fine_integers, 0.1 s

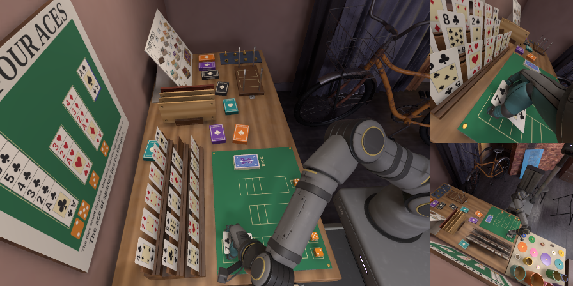R 546 53 864, 33 0 -94, 0 -100 0, 28, tips 12 12 105, 12 68 106, 5 36 57. Base. Camera 560 235 1524, 1 -64 -77, -100 4 -4
54597,5347,86389,30943,79,5310,2775,1234,1179,10458,1243,6799,10564,515,3628,5741,0,0,0

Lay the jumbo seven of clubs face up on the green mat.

54042,6188,84436,30996,84,4903,1305,1238,1441,10450,1259,6471,10565,513,3629,5816,20,21,1
